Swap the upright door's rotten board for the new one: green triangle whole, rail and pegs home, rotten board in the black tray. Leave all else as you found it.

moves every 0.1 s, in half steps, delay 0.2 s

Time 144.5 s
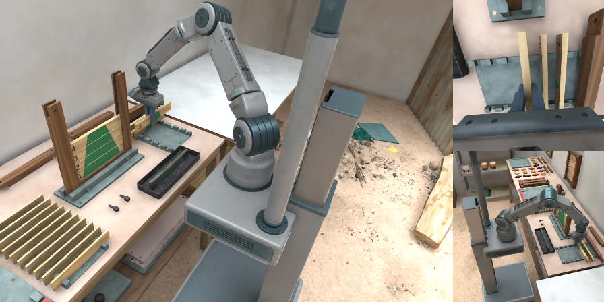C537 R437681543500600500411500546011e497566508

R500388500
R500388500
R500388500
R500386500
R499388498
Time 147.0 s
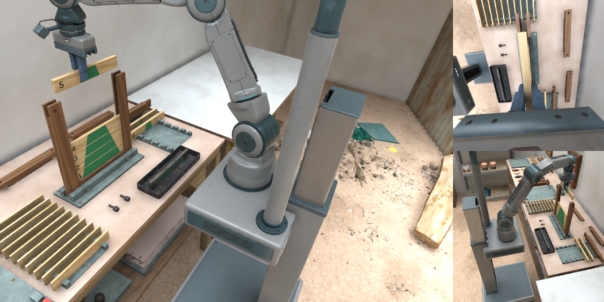C537 R402611470500600500411500546011e490549471

R500510500
hold
hold
hold
R501522504506500498500
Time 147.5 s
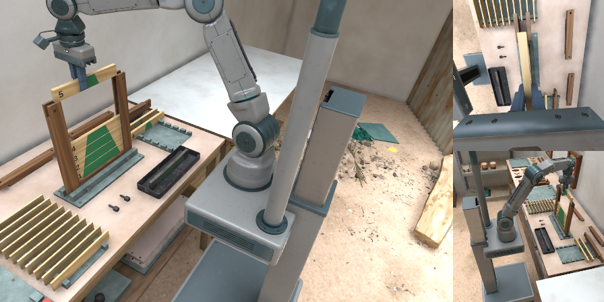C537 R402617469500600500411500546011e489549471

R502542506511500496500
R501546504510500494500
R502536499507500495500
R499522496
R497512493
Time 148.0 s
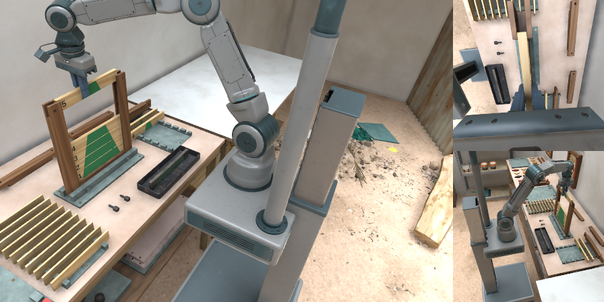C537 R402624470504600506411500546011e487550471

R497514493496500501500
R499522498493500505500
R500540500491500506500
R501556502491500504500e499510524
R501570502e491516525
